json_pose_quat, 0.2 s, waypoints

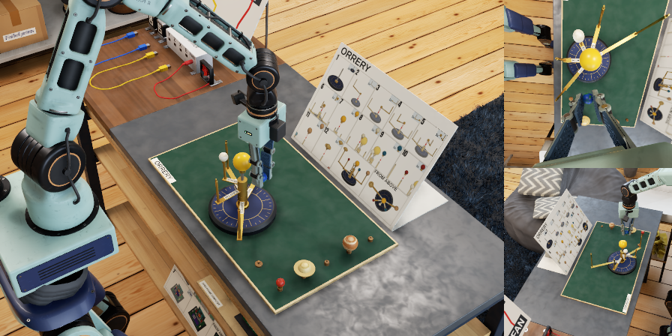R 450 -116 195, 1 -1 -100, 94 35 1, 21. Base. Camera -186 -1033 1242, 41 61 -68, 84 -55 1
{"arm": {"position": [0.450, -0.116, 0.195], "rotation": [0.007, 0.571, 0.821, 0.001], "gripper": 0.021}, "base": [0.000, 0.000, 0.000]}

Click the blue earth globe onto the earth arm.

{"arm": {"position": [0.413, -0.085, 0.214], "rotation": [0.003, 0.630, 0.776, 0.000], "gripper": 0.000}}
